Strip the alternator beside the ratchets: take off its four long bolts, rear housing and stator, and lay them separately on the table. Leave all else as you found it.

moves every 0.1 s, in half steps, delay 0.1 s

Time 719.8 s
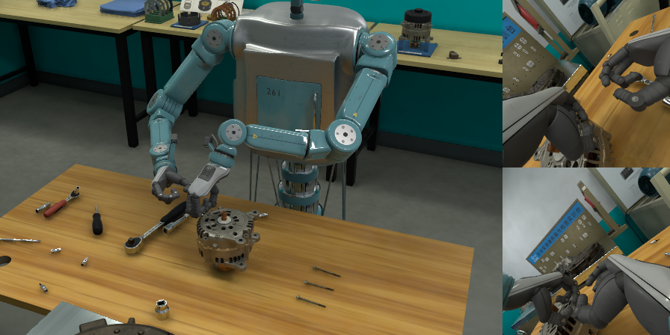C529 R457695573576507436436500423010t518530607i517565608m507544574e430685694 L470703562500600500562500578002t518465606i518441608m506456574e557666590

L500504500t500503500i500505500
Li500505500
Lt500502500i500502500
L503504499t501494497i501504497m500500499
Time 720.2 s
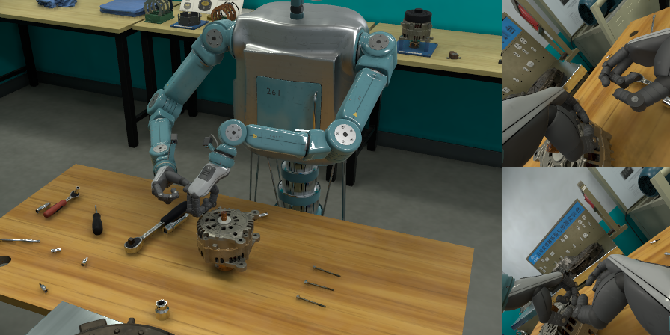C529 R457695573576507436436500423010t518530607i517565608m507544574e430685694 L469703562500600500562500578001t517467606i519447608m506456574e557666590

Lt502486494i502510493m500500497
Lt503480489i504516488
Lt502481489m500500497
Lt502480488i503518487m500500497
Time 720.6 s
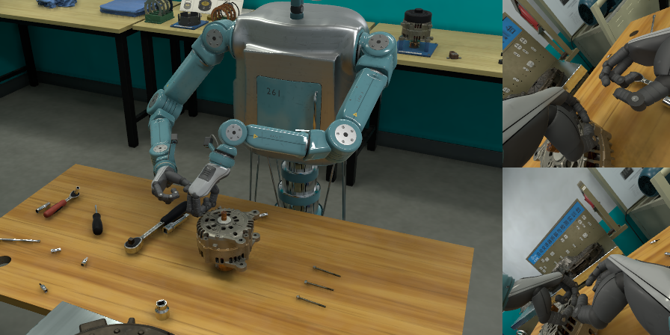C529 R457695573576507436436500423010t518530607i517565608m507544574e430685694 L470703562500600500562500578000t518465606i519446608m506456571e557666590

Lm500500497
Li504518487m500500497
hold
Lm500500497
hold
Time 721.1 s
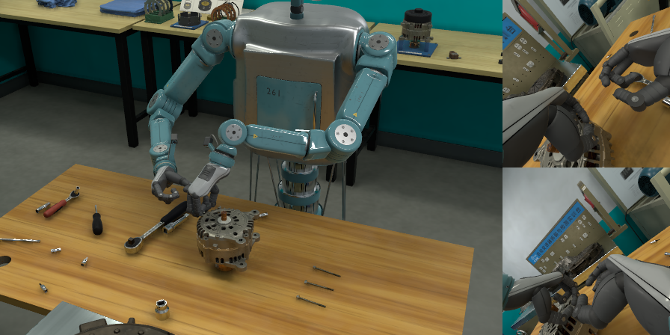C529 R457695573576507436436500423010t518530607i517565608m507544574e430685694 L470703562500600500562500578000t518465606i519446608m506456567e557666590

Lm500500497
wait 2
Lm500499498
L503502499
hold
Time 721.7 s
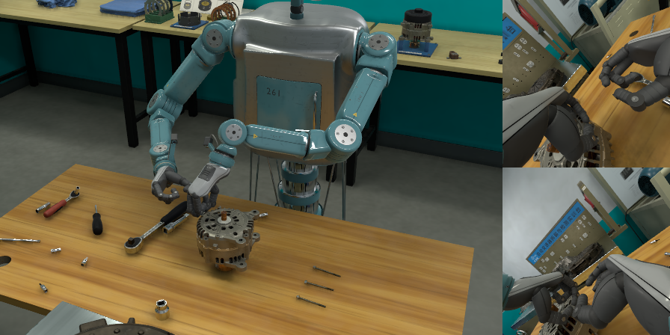C529 R457695573576507436436500423010t518530607i517565608m507544574e430685694 L470703562500600500562500578000t518465606i519446608m506455563e557666590

L501500498
L501496498
L501494498
L501492498
L501490498e504490491
Le504488491
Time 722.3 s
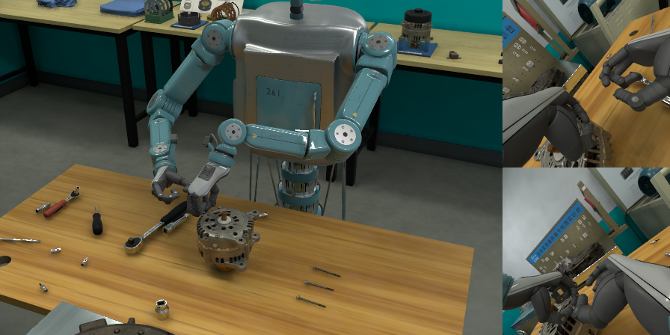C529 R457695573576507436436500423010t518530607i517565608m507544574e430685694 L470703562501600500562499578000t518465607i519446609m506455562e557666590

L500492500
Lt501484490i503515489
Lt500488493i502511492m500499499
Lt500491495i502509494
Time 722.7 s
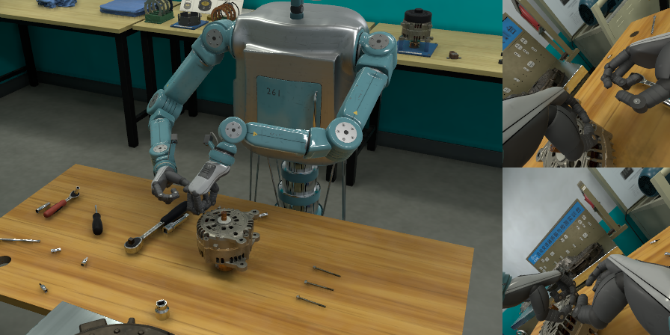C529 R457695573576507436436500423010t518530607i517565608m507544574e430685694 L470702562500600500562500579000t518465607i519447608m506455562e557664588

hold
Lm500501501
hold
hold
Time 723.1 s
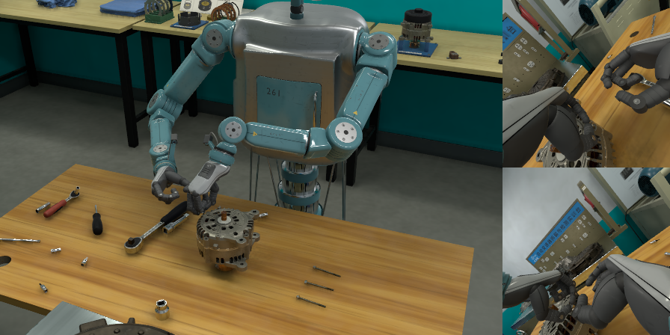C529 R457695573576507436436500423010t518530607i517565608m507544574e430685694 L470702562500600500562500579000t518465607i519447608m506455562e557664588

L500494500
L500488500
L500480500
L500474500
R503500497 L500472500
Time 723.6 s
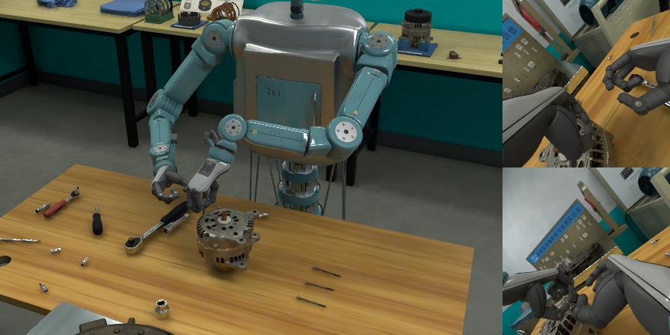C529 R457695573576507436436500423010t518530607i517565608m507544574e430685694 L470700562500600500562500579000t518465607i519447608m506455562e557663588

R510500492 L500472500
R521500483 L500470500
R528502477 L500470500
R531502475 L500478500
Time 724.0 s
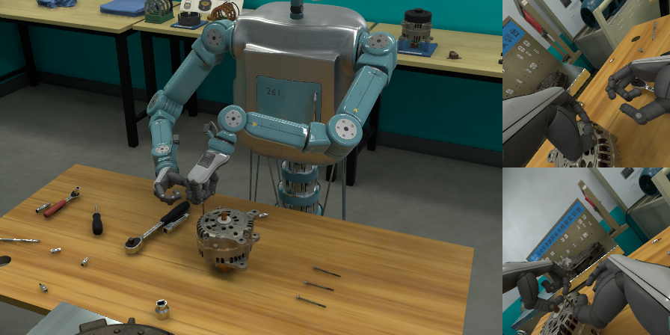C529 R459695571576507436436500423010t518530607i517565608m507544574e431685692 L470693562500600500562500579000t518465607i519447608m506455562e557661587

R530502472 L500486500
R530500472
R529502476
R527502479
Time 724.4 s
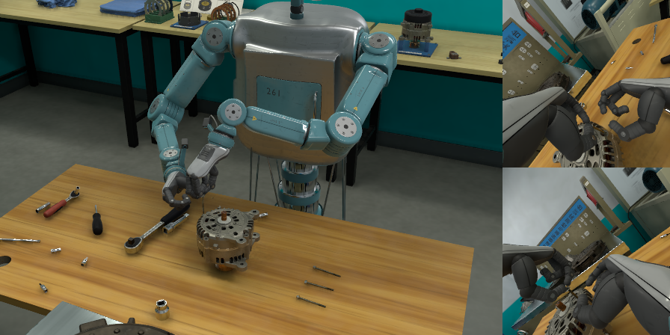C529 R466695566576507436436500423010t518530607i517565608m507544574e432686685 L470690562500600500562500578000t518465607i519447608m506455562e556660586

R523502482
R517502486
R512502488
R507500494
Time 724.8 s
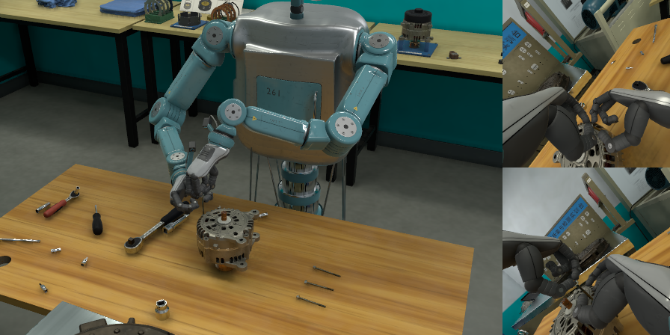C529 R471696562576507436436500423010t518530607i517565608m507544574e434687681 L470690562500600500562500579000t518465607i519447608m506455562e556660586

hold
R500500500
hold
Rt500503500i500497500
Rt500505500i501495500
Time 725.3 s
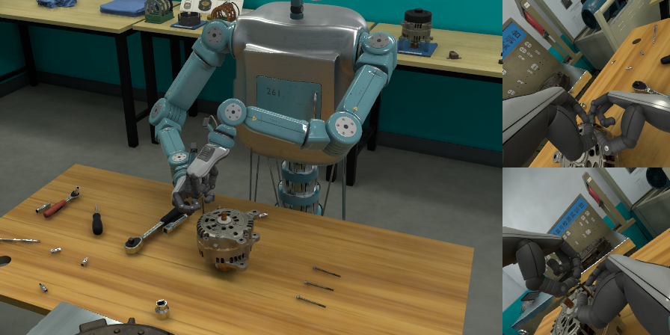C529 R472696561576507436436500423010t518530607i517565608m507544574e434687680 L470690562500600500562500579000t518465607i519447608m506455562e556660586

hold
Ri501495500
Ri500495500
Rt500501500i500495500
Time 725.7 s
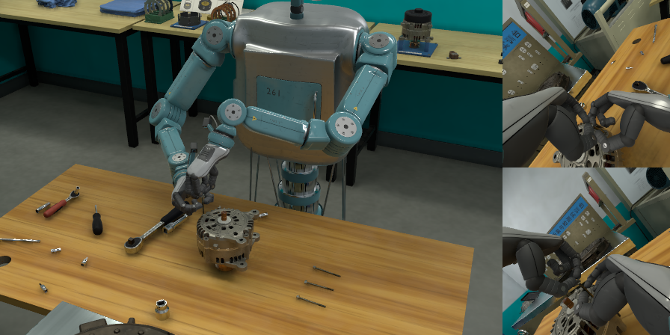C529 R472696561576507436436500423002t518534607i519559608m507544574e434687680 L470690562500600500562500579000t518465607i519447608m506455562e556660586

Rt500502500i500495500
Rt500503500i501495500
Rt500503500i501496500
Rt500501500i500500499
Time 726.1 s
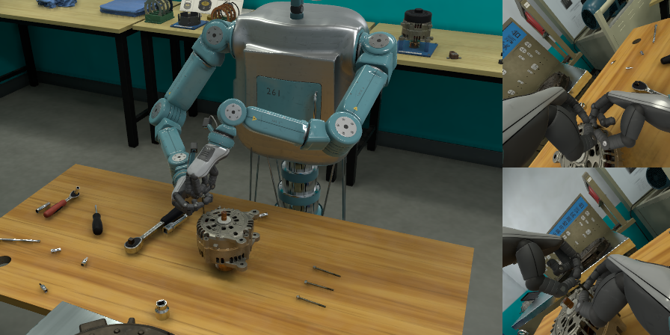C529 R472696561576507436436500423000t518536607i519554608m507544574e434687680 L470690562500600500562500579000t518465607i519447608m506455562e556660586

Rt500502497i500497497m500500499
Rt501506495i501493495m500500497
Rt501509494i502490494
Ri502491495m500500497
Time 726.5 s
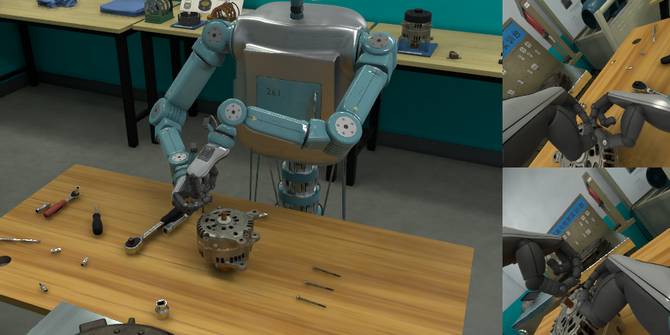C529 R472696561577507436436500423000t518538605i519552607m507544572e434687680 L470690562500600500562500578000t518465607i519447608m506455562e556660586

Rt501509496i502491495m500500497
Rm500500497
Rm500500497
Rm500500497
hold
Rm500500497
hold
Rm500500497 Lt499493496i501507495
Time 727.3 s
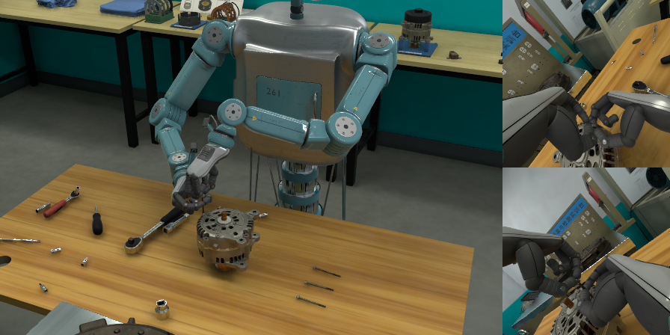C529 R472696561576507436436500423000t518538605i519552607m507544565e434687680 L470690562500600500562500579000t518465607i519447608m506455562e556660586

Lt500498499i501502499
Lt500501500i500499500
Lt500502500i500498500
Lt500503500i499497500
Lt500503500i499497500
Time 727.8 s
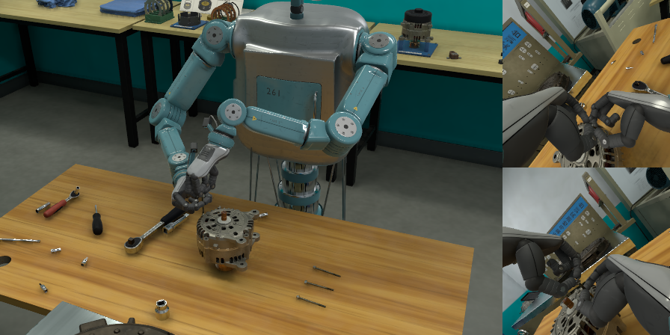C529 R472696561576507436436500423000t518538605i519552607m507544563e434687680 L470690562500600500562500579000t518466607i519446608m506455562e556660586

Lt500504500i499493500m500501502
Lt500502500m500501506
Lt500499500m500500507
Lm500500506
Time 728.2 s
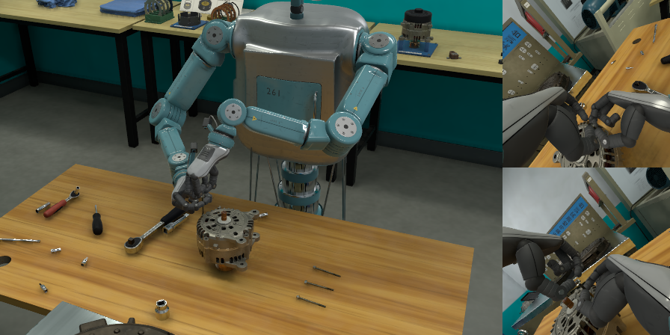C529 R472696561576507436436500423000t518538605i519552607m507544563e434687680 L470690562500600500562500579007t518469607i518439608m506456565e556660586

Lm500500506
L500498500m500500502
L500496500i500501499m500500502
Lm500500502
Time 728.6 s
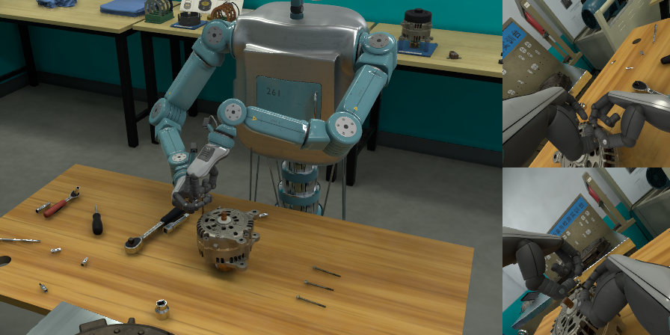C529 R472696561576507436436500423000t518538605i519552607m507544563e434687680 L470690562500600500562500579006t518468607i518438608m506456572e556660586

Re495496498
Re489490495
Re485486495
Re482484492
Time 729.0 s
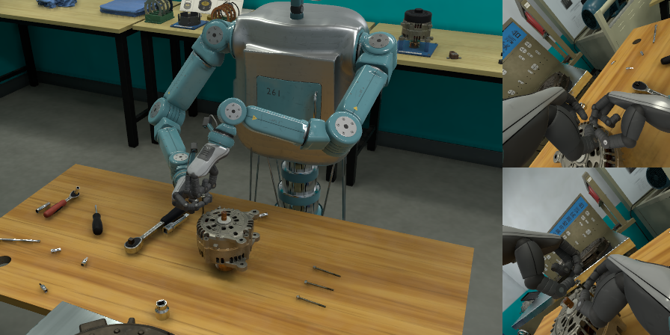C529 R472696561577507436436500423000t517538605i519552607m507544563e433686679 L470690562500600500562500579005t518468607i518438608m506456574e556659586

Re476480489
Re472474485
Re469468482
Re468462479
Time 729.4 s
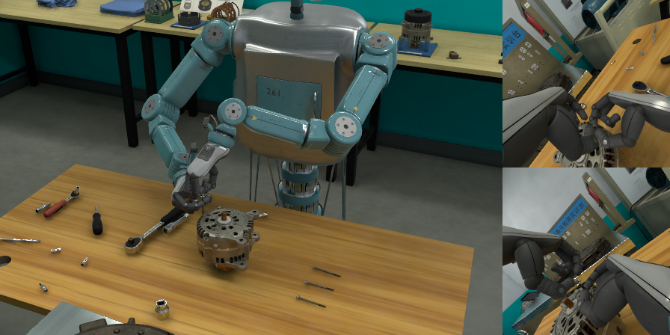C529 R472696561576507436436500423000t517538605i519552607m507544563e429682677 L470690562500600500562500579005t518468607i518438608m506456574e556660586

Re477470483 L501494498
L503484497
R500494500 L510470493
R500484500500498500500 L517458488
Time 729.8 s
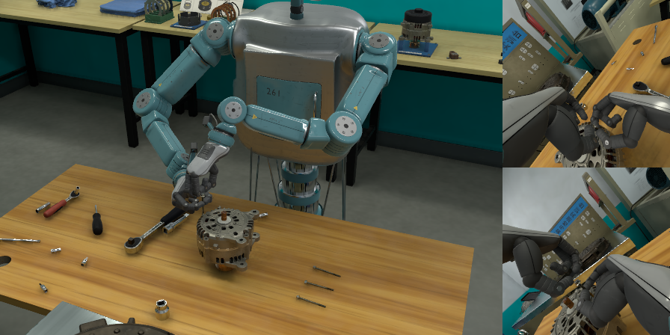C529 R472696561576507436436500423000t517538605i519552607m507544563e424676674 L470688562500600500562500579005t518468607i518438608m506456574e556659586

R500472500499494502500 L524452480502498501500
R500464500500492500500 L531452475504496502500
R500462504501488503500 L534460478506492505500
R502466510502482505500 L535472485509486509500
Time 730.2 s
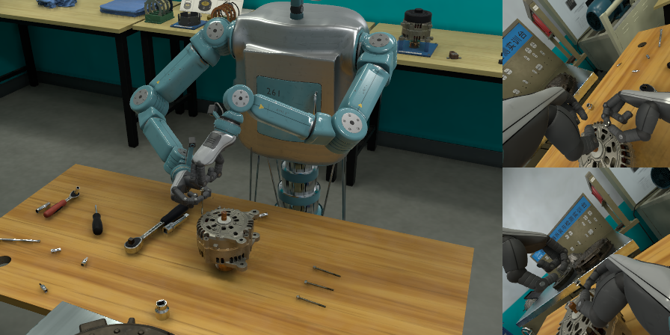C529 R472691561578507438438500421000t517538605i519552607m507544563e421673673 L475679558499600501561500579005t518468607i518438608m506456574e559655583

R506472516502474505500 L532484492514482513500e529506489
R505484518503472508500e534550533 L527496499518478514500
R498500523508472512500e549566533 L525500503519476515500
R496504529509470515500e530538520 L527502503519476515500e534510493
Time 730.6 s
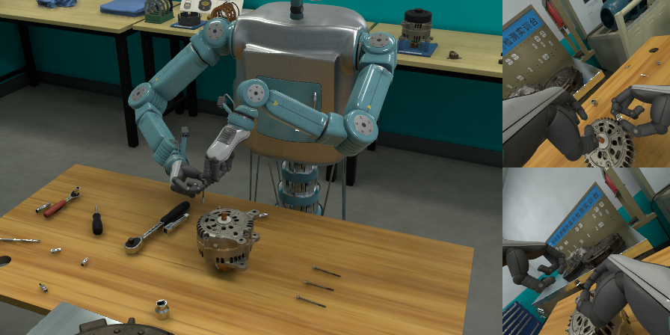C529 R473685564587512453452499412000t517538605i519552607m507544563e422675677 L481675557490599510551497586005t518468607i518438608m506456574e565657581

R499504530508470517500 L530502502521474516500e542504488
R501502527506476520500 L530502502522472519500e544502489
R502506525508484526500 L528504506522472519500e539512496
R501510522510492531500 L528502506521474516500
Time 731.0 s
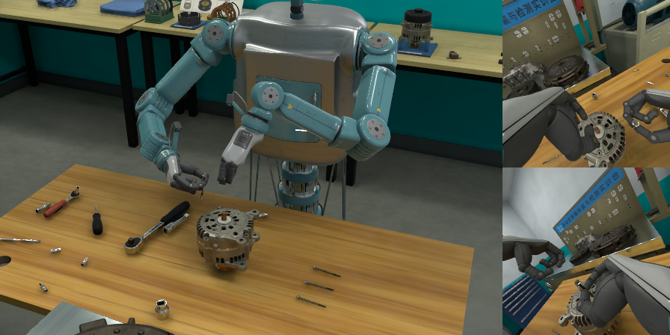C529 R473687571592525471470500404000t517538605i519552607m507544563e424678679 L486675558475594521534488593005t518468607i518438608m506456574e573659579

R500514520510496535500 L529502504521474516500
R501516518511498538500 L529502504520472518500
R503518519511500538500 L529504504522472519500
R503524519510500537500 L529504504522474519500
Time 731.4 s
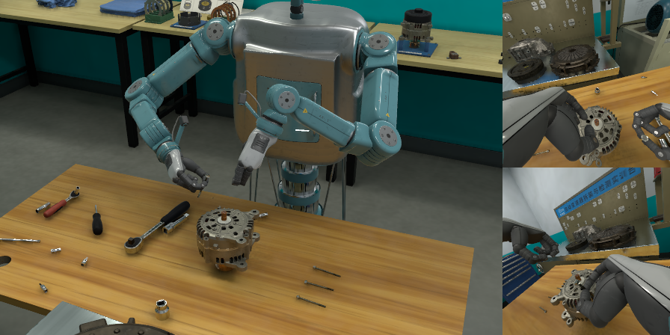C529 R473691576584549478475500403000t517538605i519552607m507544563e417669679 L492675559458586528517477596005t518468607i518438608m506456574e580664580

R501530518510500537500 L528504506521474516500
R499540517510500537500 L528504506521474516500
R499544517510500537500 L528502506520474518500
R502548516511500538500 L528504506520472518500
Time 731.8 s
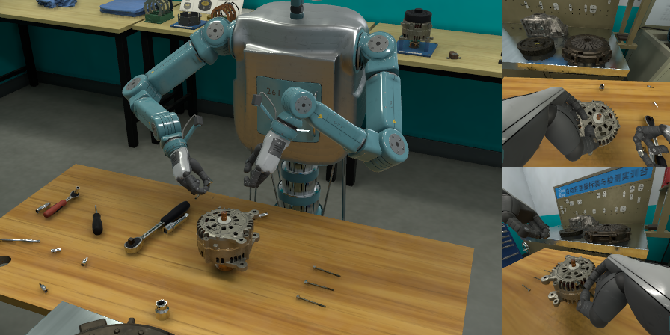C529 R472698580568571482474500403000t517538605i519552607m507544563e416668679 L497675561441575531503463593005t518468607i518438608m506456574e586671584

R503548517511500538500 L530504507521472516500
R502548516510500537500t503508496i502491494m500501500 L527506508521474516500
R502550516510500537500 L525508509522474519500
R502550516511500538500 L523512508522472519500
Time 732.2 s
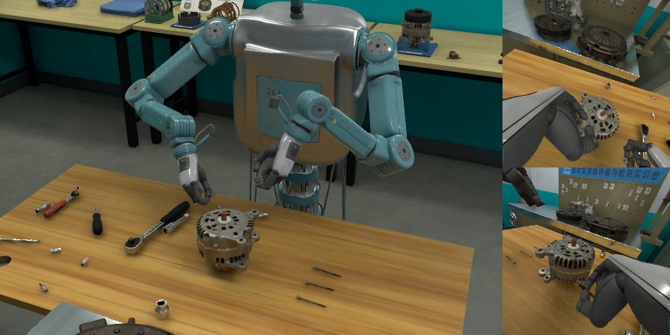C529 R472709584546588488474500403000t518538605i519552607m507544563e419671677 L503675562426562528490449586005t518468607i518438608m506456574e591677589

R503552517511500538500 L520516509520472518500
R504552515510500537500 L517518510520474518500
R502554514509500535500 L515520511520474518500
R501554512508500530500 L515520511521474516500e518528539
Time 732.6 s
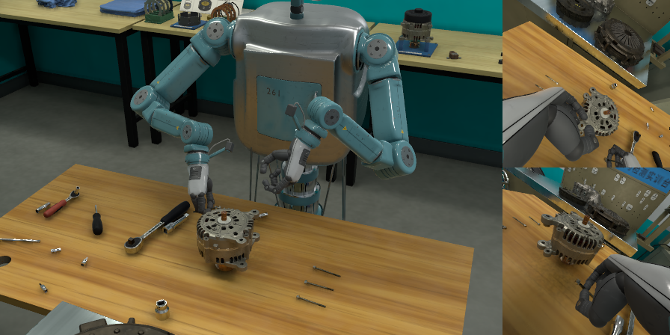C529 R471720587520598495474500403000t519538605i519552607m507545563e423675673 L506678564414546520482435574005t518468607i518438608m506456574e595685597

R502552510507500523500 L515522511521474516500
R500550504504500515500 L515520511520472518500
R499544502502500510500e514510493 L514520513522472519500
R502534501 L513520515522474519500
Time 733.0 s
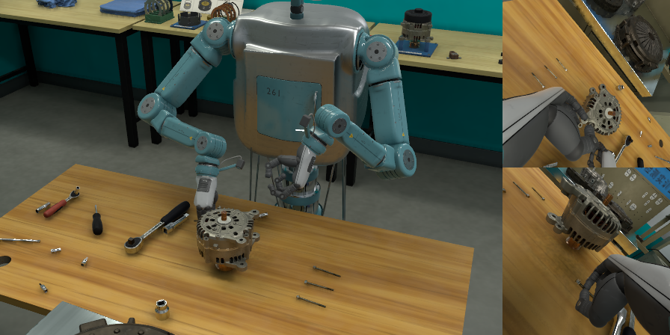C529 R470731589502600499474500404000t519538605i519552607m507545563e428679670 L509682565406533508478422559005t518468607i518438608m506456574e599691606

R500522500501500503500 L514522513520474518500
R500516500 L513522510520472518500
R501508498 L512520512521472516500
L514520513521472516500
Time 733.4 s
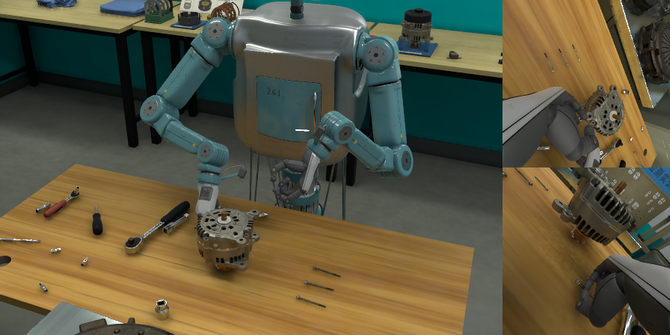C529 R470737589500600500474500403000t519538605i519552607m507545563e430681670 L512686568402519493480411541005t518468607i518438608m506456574e600696618

L513520515520474518500
L512520512520474518500
L512520512520472518500
L511520514522472519500
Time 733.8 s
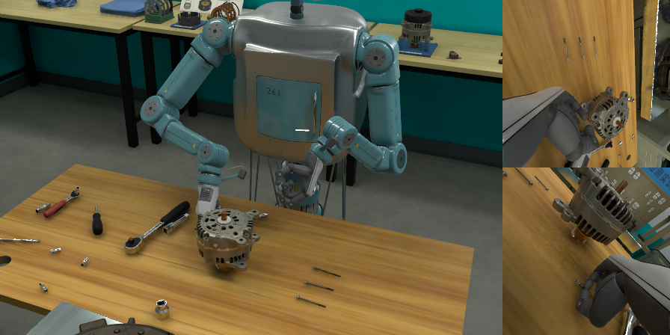C529 R471737589500600500474500403000t519538605i519552607m507545563e430681670 L515689570403509476485404523005t518468607i518438608m506456574e599700631

L511518514520474518500e492508556
L510518511519476515500e492504551
L509516509518478514500e490502546
L506510507513484510500e491500535
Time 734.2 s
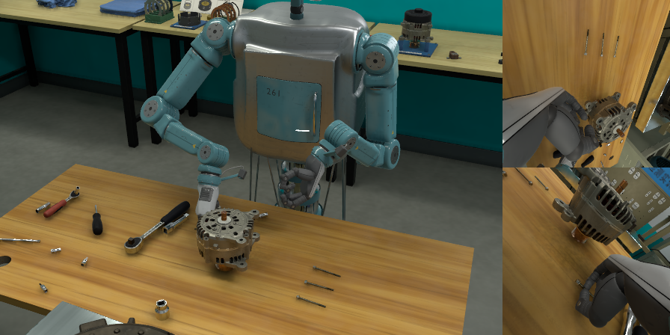C529 R471737589500600500474500403000t519538605i519552607m507545563e430681670 L518693572409502459495400506005t518468607i518438608m506456574e597702644

L505506504506490505500e493500521
hold
L500502500
hold
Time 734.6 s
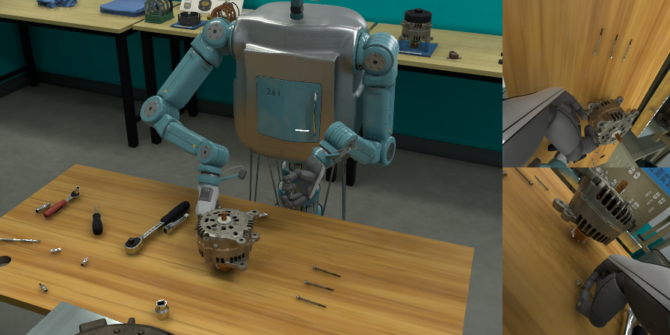C529 R471737589500600500474500403000t519538605i519552607m507545563e430681670 L519694572413500451500400500005t518468607i518438608m506456574e596702649

hold
Rt500505498i501494497
Rt500501500i500499500
Rt500499500i500501500
Rt501499500i500502500
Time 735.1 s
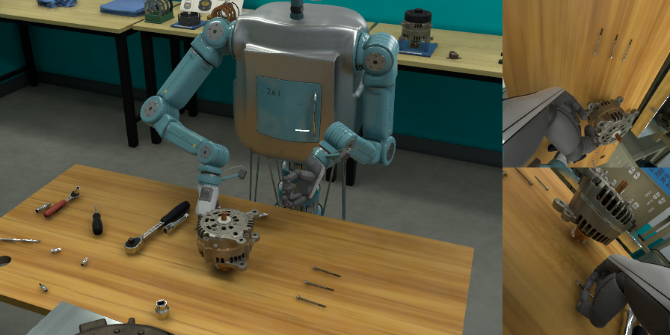C529 R471737589500600500474500403000t518537606i519552607m507545563e430681670 L519695572413500451500400500005t518468607i518438608m506456574e596702649

Rt501498499i500502499 L500500500
Rt500498500i499503500
Rt500494500i499509500m500499503
Rt499494501i498510501m500499506
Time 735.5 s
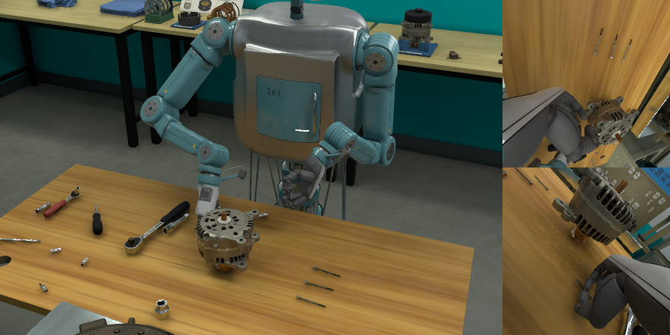C529 R471737589500600500474500403000t519535605i519554606m507545563e430681670 L519695572413500451500400500005t518468607i518438608m506456574e596702649

Rt499497500i498510501
Rt499501500i499507501m499500506
Rt499500500m499500506
Rt500503499i501496499m500500504
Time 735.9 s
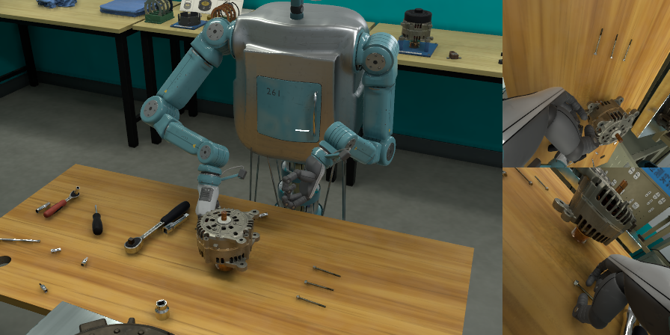C529 R471737589500600500474500403009t518531606i518565607m507544569e430681670 L519694572413500451500400500005t518468607i518438608m506456574e596702649

Rt501507497i502490497m500500499
R500498500t501510496i502488496m500500497
R500490500m500500497
R500478500t499494503i498505503m500500502
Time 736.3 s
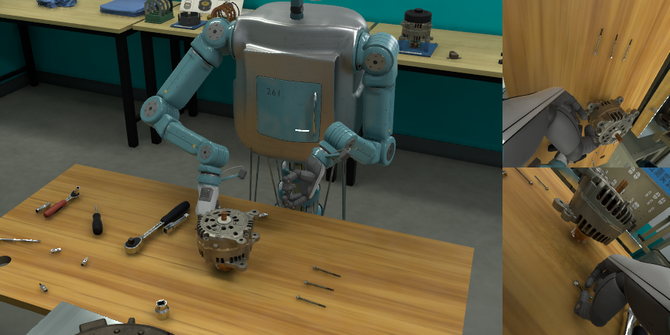C529 R471737589500600500474500403000t518537603i519557605m506544571e430681670 L519695572413500451500400500005t518468607i518438608m506456574e596702649

R500466500498496499500t499492504i498508504m500500502
R501450503494490499500m500500502
R500438504487484499500m500500502
R501430503483478499500
